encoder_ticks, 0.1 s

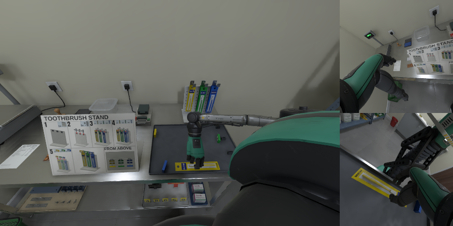R joints 27 72 -53 107 -82 91 58, 258 -310 59, 0 0 -100, -87 50 -1, 35, tips 15 22 124, 24 71 125, 6 72 125, -10 40 66, -22 39 59. L joints 78 58 -34 107 69 -107 34, 459 291 485, 0 1 -100, -100 0 0, 96, tips 15 12 123, 21 -106 124, 4 -106 125, -13 -107 122, -28 -104 102. Torso joints 432. Base. Head -31 39. Camera 75 -45 603, 66 -40 -63, -52 -85 0
2360,2863,1447,3260,1119,3089,2705,35,15,22,124,24,71,125,6,72,125,-10,40,66,-22,39,59,2935,2706,1656,3264,2836,833,2431,96,15,12,123,21,-106,124,4,-106,125,-13,-107,122,-28,-104,102,432,0,0,2048,1691,2491

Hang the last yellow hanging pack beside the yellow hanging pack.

2359,2861,1446,3257,1117,3087,2702,35,16,21,124,24,72,125,6,72,125,-10,40,66,-21,40,59,2935,2706,1656,3264,2836,833,2432,96,15,12,123,21,-106,124,4,-106,125,-13,-107,122,-28,-104,102,432,0,0,2048,1691,2491
